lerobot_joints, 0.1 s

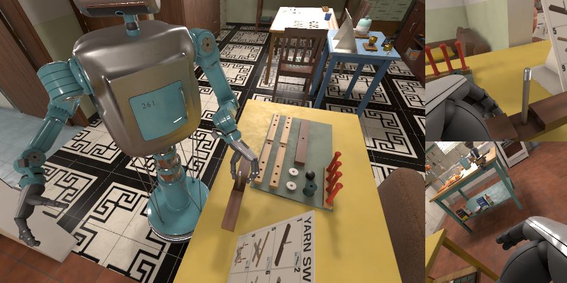R joints -52 5 47 130 76 -29 52, 243 -456 108, 83 44 -35, 35 -89 -30, 96, tips 15 -12 123, 21 106 124, 4 106 125. L joints 11 22 -34 125 -7 -78 88, 452 117 76, 32 -47 -82, -83 -56 0, 34, tips 15 -22 124, 20 -70 125, 4 -71 125. Torso joints 362. Base. Camera 759 -207 678, -60 41 -69, 59 81 -4
{"right_j1.pos": -52.4, "right_j2.pos": 5.5, "right_j3.pos": 47.4, "right_j4.pos": 129.6, "right_j5.pos": 76.0, "right_j6.pos": -29.4, "right_j7.pos": 51.9, "right_grip.pos": 100, "right_thumb_x.pos": 15.0, "right_thumb_y.pos": -12.0, "right_thumb_z.pos": 123.1, "right_index_x.pos": 21.2, "right_index_y.pos": 105.6, "right_index_z.pos": 124.3, "right_middle_x.pos": 4.0, "right_middle_y.pos": 106.3, "right_middle_z.pos": 125.3, "left_j1.pos": 11.1, "left_j2.pos": 22.2, "left_j3.pos": -34.3, "left_j4.pos": 125.5, "left_j5.pos": -7.3, "left_j6.pos": -77.8, "left_j7.pos": 88.0, "left_grip.pos": 35, "left_thumb_x.pos": 15.3, "left_thumb_y.pos": -21.6, "left_thumb_z.pos": 124.1, "left_index_x.pos": 20.0, "left_index_y.pos": -70.3, "left_index_z.pos": 125.2, "left_middle_x.pos": 4.4, "left_middle_y.pos": -70.5, "left_middle_z.pos": 124.8, "t1.pos": 362.4, "forward.pos": 0.0, "left.pos": 0.0, "turn_left.pos": 0.0}

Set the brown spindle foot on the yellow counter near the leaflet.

{"right_j1.pos": -52.5, "right_j2.pos": 5.5, "right_j3.pos": 47.4, "right_j4.pos": 129.5, "right_j5.pos": 76.2, "right_j6.pos": -29.3, "right_j7.pos": 51.7, "right_grip.pos": 100, "right_thumb_x.pos": 15.0, "right_thumb_y.pos": -12.0, "right_thumb_z.pos": 123.1, "right_index_x.pos": 21.2, "right_index_y.pos": 105.6, "right_index_z.pos": 124.3, "right_middle_x.pos": 4.0, "right_middle_y.pos": 106.3, "right_middle_z.pos": 125.3, "left_j1.pos": 9.9, "left_j2.pos": 21.1, "left_j3.pos": -35.6, "left_j4.pos": 118.9, "left_j5.pos": -9.9, "left_j6.pos": -70.9, "left_j7.pos": 89.9, "left_grip.pos": 20, "left_thumb_x.pos": 18.3, "left_thumb_y.pos": -53.2, "left_thumb_z.pos": 113.2, "left_index_x.pos": 19.8, "left_index_y.pos": -49.3, "left_index_z.pos": 118.2, "left_middle_x.pos": 4.8, "left_middle_y.pos": -59.5, "left_middle_z.pos": 121.1, "t1.pos": 362.6, "forward.pos": -0.1, "left.pos": 0.0, "turn_left.pos": 0.0}
